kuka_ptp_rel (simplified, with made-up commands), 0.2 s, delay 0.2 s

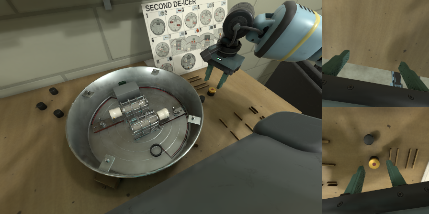R joints 115 71 -80 111 -89 96 114, 461 -389 73, 1 0 -100, 97 25 1, 48. L joints 42 100 3 128 108 -96 38, 342 411 149, 0 -1 -100, 0 -100 1, 110. Torso joints 379. Base. Head -26 52. Camera 192 -33 414, 56 -27 -78, -43 -90 0

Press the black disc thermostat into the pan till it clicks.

R: PTP_REL {A1 -0.01, A2 0.07, A3 0.00, A4 0.02, A5 0.01, A6 -0.03, A7 -0.05}
L: PTP_REL {A1 -0.03, A2 0.05, A3 0.06, A4 0.06, A5 0.04, A6 0.02, A7 0.07}
